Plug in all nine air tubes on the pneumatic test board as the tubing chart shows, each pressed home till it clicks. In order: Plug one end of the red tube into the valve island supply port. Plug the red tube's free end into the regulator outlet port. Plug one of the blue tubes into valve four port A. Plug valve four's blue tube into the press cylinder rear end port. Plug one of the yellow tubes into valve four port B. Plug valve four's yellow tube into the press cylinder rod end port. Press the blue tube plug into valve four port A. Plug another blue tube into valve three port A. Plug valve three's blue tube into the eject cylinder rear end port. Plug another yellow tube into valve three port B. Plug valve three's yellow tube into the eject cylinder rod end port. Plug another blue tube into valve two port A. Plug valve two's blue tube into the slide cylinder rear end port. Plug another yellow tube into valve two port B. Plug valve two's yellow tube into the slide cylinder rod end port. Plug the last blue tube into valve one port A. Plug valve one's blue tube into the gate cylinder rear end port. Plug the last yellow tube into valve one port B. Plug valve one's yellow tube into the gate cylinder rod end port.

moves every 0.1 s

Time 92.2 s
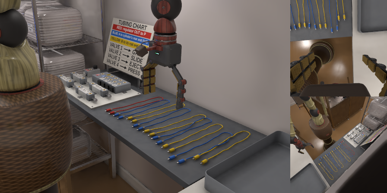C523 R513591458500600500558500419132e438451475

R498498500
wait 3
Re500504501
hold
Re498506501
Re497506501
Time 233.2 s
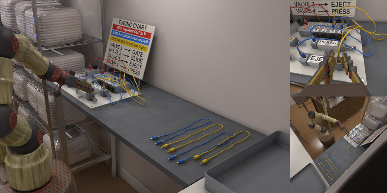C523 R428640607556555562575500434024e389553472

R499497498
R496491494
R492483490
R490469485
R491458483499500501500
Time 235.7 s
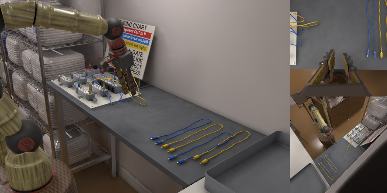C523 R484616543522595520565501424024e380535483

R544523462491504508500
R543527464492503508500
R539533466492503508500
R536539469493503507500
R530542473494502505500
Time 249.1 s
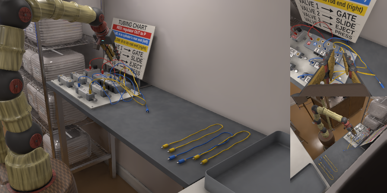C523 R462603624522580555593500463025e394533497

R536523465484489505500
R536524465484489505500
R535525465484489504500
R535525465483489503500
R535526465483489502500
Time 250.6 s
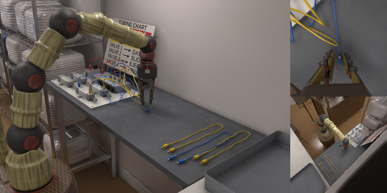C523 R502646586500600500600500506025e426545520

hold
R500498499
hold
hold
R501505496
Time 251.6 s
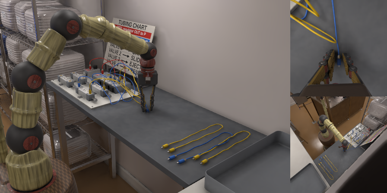C523 R503654582500600500600500506025e428546520

hold
R499498499500500500482
hold
hold
hold
hold
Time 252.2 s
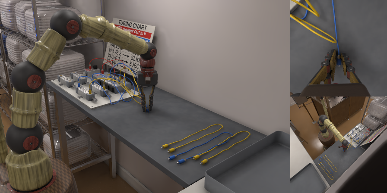C523 R503654582500600500600500506013e427546520

hold
hold
hold
hold
hold
R499490500501501500500
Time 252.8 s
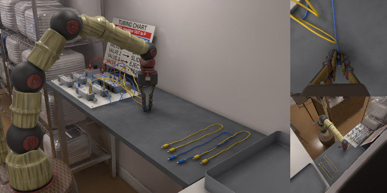C523 R503654582500600500600500506012e427546520

R498480501502502500500
R497464502503503500500
R495453503504503500500
R494443505505504500500
R491442507506504500500
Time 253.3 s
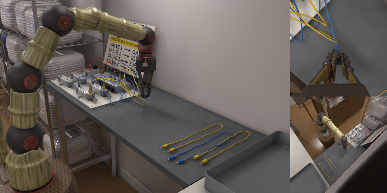C523 R500633584501600507600499500012e422541515

R486443513507505500500
R480448519508506501500
R472457527508506500500
R466467534509506500500
R461477538509507500500
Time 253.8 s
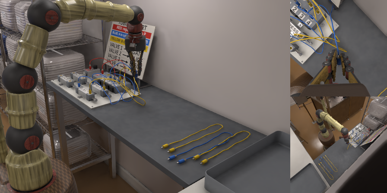C523 R488612597503598520599499490012e412537510

R459484540509507500500
R458489541509506499500
R458490541509506499500
R458490541509506499500
R458490541509506499500
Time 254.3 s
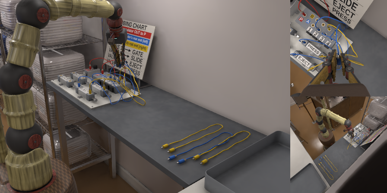C523 R467607619508594533598499478012e404535509

R458491541509506498500
R457491541509506498500
R457490541509506498500
R458490541509506498500
R458490541509506498500
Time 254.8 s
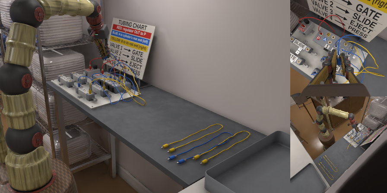C523 R446603640516588544595499467012e398535511

R458490541509506498500
R457490541508506497500
R458491542508506497500
R457491542508506497500
R458490541509505497500
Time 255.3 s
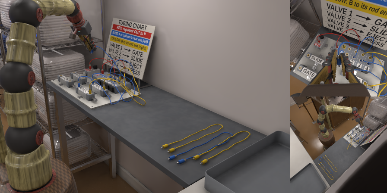C523 R427599659525582551591499458012e394537520

R457490540509505496500
R458491540508506496500
R457491541508506496500
R458492541508506496500
R459499540509506495500
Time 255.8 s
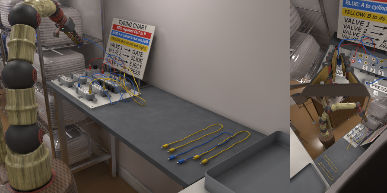C523 R404595683537572559585499447012e386543535

R461509537509507495500
R468527530509507494500
R476542521509506494500
R487553510508505495500
R495556502506505496500
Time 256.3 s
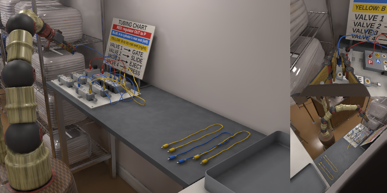C523 R391613695550560563578500438012e377553549

R500555498505504496500
R500552497504504496500
R499540497503503497500
R499527497502502498500
R501511498
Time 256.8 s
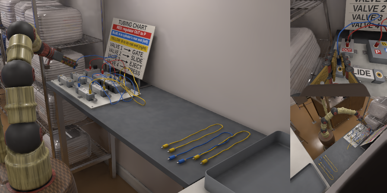C523 R391634695556553563575499434012e373561554

hold
hold
R500498498
hold
hold
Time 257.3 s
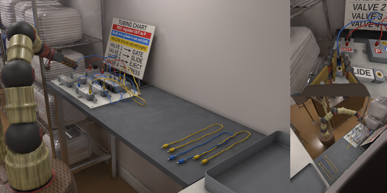C523 R391635695556554563575499434012e373561555

R501502500
R502506500
R501508498
R498506496
R496503495
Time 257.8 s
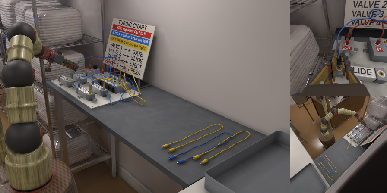C523 R391637695557553563575500434012e373562555

R496504494
R496503494
R495502492
R494501491
R493501491
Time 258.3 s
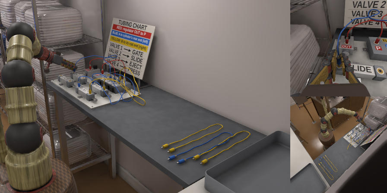C523 R390637693557552564575500434012e373562554

R494502492
R495503493
R497506495
R499509496
R500512497
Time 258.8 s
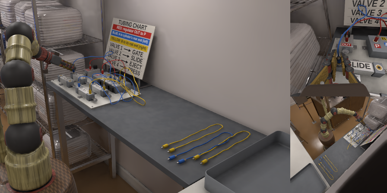C523 R388638692557552564575500434012e372562553

R500514497
R499514497
R499512496
hold
hold
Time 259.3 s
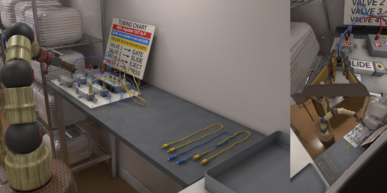C523 R388639692557552564575500434012e372562554

hold
R499504498
R499499498498500501512
R499498498
R499498498
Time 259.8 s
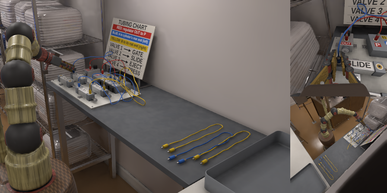C523 R388639692557553563575500433012e372562554

hold
hold
hold
R500496498
R497491495
